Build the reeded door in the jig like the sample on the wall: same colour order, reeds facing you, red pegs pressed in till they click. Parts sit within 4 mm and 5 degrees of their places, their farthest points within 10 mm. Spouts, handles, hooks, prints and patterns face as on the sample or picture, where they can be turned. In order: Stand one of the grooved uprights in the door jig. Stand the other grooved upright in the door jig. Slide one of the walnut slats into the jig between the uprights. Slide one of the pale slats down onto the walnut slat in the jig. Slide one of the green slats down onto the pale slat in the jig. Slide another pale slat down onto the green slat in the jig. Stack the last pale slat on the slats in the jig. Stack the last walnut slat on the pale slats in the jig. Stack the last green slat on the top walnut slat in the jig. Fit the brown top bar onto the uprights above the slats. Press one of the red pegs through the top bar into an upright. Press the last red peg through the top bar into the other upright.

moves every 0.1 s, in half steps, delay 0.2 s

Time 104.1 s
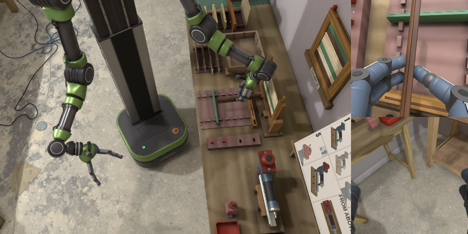C561 R403805360568556452440506421126t500425646i512574647m488574647e374750453 L560822460459586471497531595006t500511644i512488646m488488646e513741502

L545424503504572491500t500483492i500517492
L545422503505572493500
L547420502508572493500
L548418501510570492500
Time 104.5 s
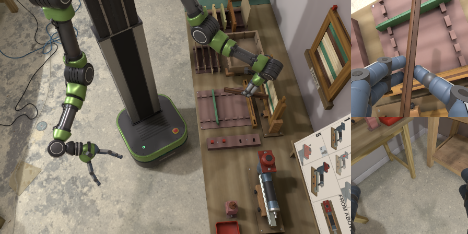C561 R403805360568556452440506421126t500425646i512574647m488574647e374750453 L568811461456589490537528589006t500511644i512488646m488488646e515739498

L550416500511570491500
L552412499511570491500
L554410498513570490500
L554410498515570490500
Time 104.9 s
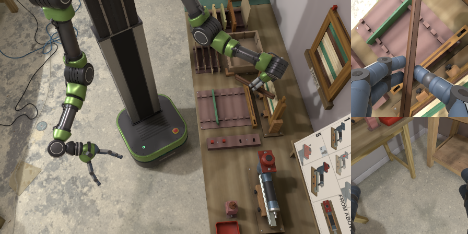C561 R403805360568556452440506421126t500425646i512574647m488574647e374750453 L576797462460591512570522568006t500511644i512488646m488488646e516737494

L556408498516568487500
L556408498517566486500
L559420499515560485500
L559438499513550486500
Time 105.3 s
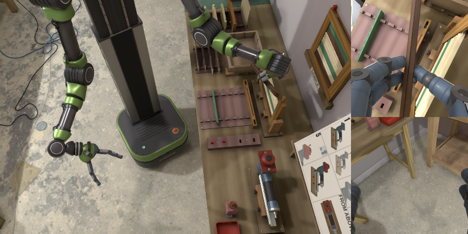C561 R403805360568556452440506421126t500425646i512574647m488574647e374750453 L586783462474591533592513537006t500511644i512488646m488488646e516735491

L556464501509536491500
L547486502506522494500
L531500503
hold
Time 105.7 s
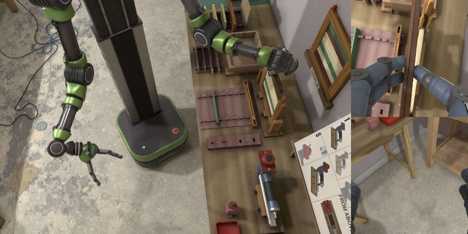C561 R403805360568556452440506421126t500425646i512574647m488574647e374750453 L596773462491589544599505511006t500511644i512488646m488488646e517735490

hold
hold
hold
L499502503498498497500
L502508503500498496500t500484493
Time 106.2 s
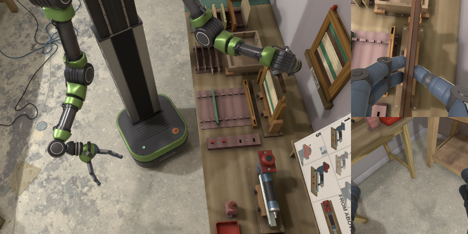C561 R403805360568556452440506421126t500425646i512574647m488574647e374750453 L599774462493589545600504509006t500511644i512488646m488488646e518733489

L502514503
L499518503
L498522501
L498526501
